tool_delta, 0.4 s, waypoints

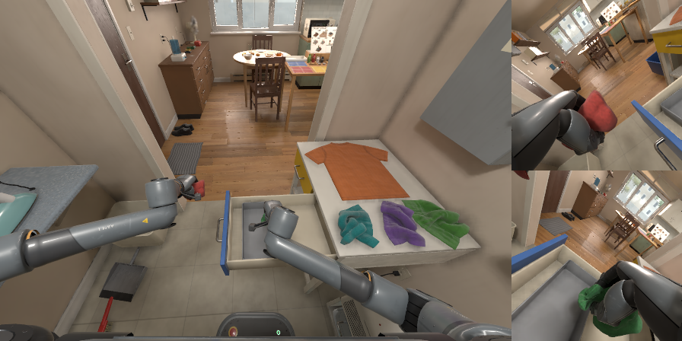R 53 634 340, -1 100 2, -5 -2 100, 5, tips 15 39 121, 25 60 123, 6 62 124, -14 58 121. L -246 558 410, -1 99 10, 4 10 -99, 9, tips 18 -40 121, 25 -65 124, 6 -65 123, -14 -63 121. Base. Head 0 46. Camera 1477, 0 72 70, 100 0 0

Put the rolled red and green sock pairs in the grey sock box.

R535486615516500500495t503507498i499495498m500497499r500501500 L521501539499500499491t500492497i499506498m500502499r500499500 B500500500
